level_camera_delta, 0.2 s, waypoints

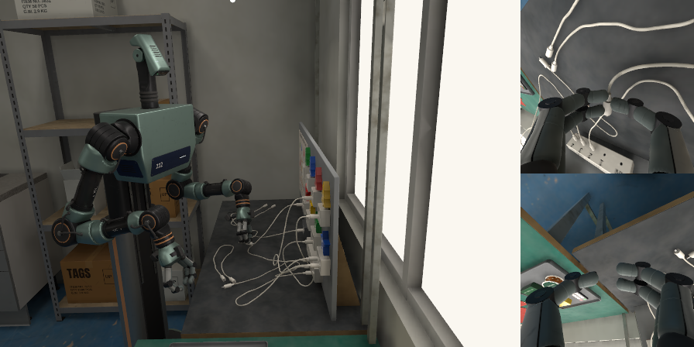R -254 647 1033, 34 93 -15, 41 0 91, 22, tips 0 -20 130, 12 19 130, -12 19 131. L -76 681 1391, 9 86 -51, 31 46 83, 4, tips 0 13 131, 12 -7 131, -12 -10 132. Base. Camera 740, -1 27 96, 100 3 0

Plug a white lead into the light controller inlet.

R500500500500500500501t500500500i500500500m500500500 L546502474494485502496t500482487i500514492m500516490 B500500500
